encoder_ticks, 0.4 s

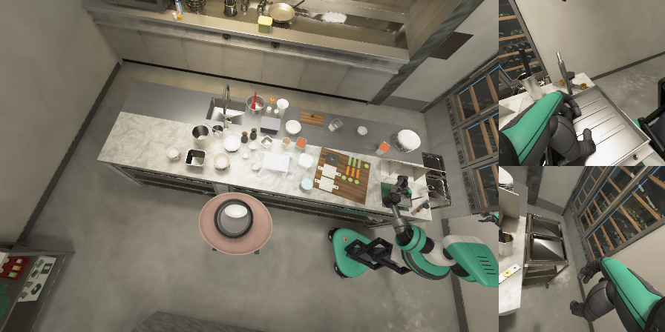R joints 80 78 -60 115 65 -89 56, 461 -361 355, -1 0 -100, 92 -39 -1, 43, tips 15 18 124, 24 76 125, 6 76 125, -10 41 66, -21 39 60. L joints 72 27 -91 52 133 -74 -59, 482 89 101, -46 -13 -88, -19 98 -4, 18, tips 22 -23 108, 17 -67 108, 6 -45 62, -10 -43 56, -22 -41 51. Torso joints 449. Base. Camera -588 1243 1925, 35 12 -93, 45 -89 5
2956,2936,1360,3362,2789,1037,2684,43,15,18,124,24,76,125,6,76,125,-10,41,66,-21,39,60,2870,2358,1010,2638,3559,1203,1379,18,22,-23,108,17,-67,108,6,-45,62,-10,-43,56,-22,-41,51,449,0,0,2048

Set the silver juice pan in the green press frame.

2956,2937,1360,3362,2790,1037,2683,43,15,18,125,24,75,125,6,76,125,-10,40,65,-21,39,60,2869,2354,1011,2632,3557,1200,1377,3,21,-35,103,19,-57,103,6,-45,62,-10,-43,55,-21,-41,51,449,0,0,2048
